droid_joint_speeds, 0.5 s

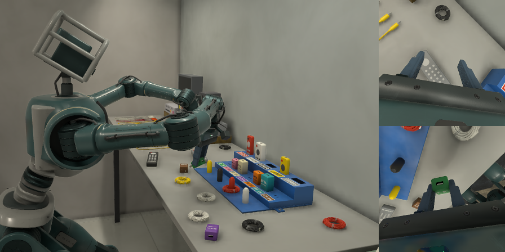R joints 101 37 -90 94 112 -92 108, 453 -125 93, -15 17 -97, -77 -64 0, 29. L joints 112 35 -110 90 -111 80 -91, 613 240 115, 53 33 -78, 54 -84 1, 71. Torso joints 245. Base. Camera 16 -1301 463, 32 93 -19, 95 -32 2

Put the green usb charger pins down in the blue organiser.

[0.11, -0.49, -0.09, -0.36, -0.40, -0.09, -0.36, 1.00, 0.06, 0.46, -0.06, 0.09, 0.01, 0.23, 0.15, 0.35, 0.000, 0.000, 0.000, 0.000]
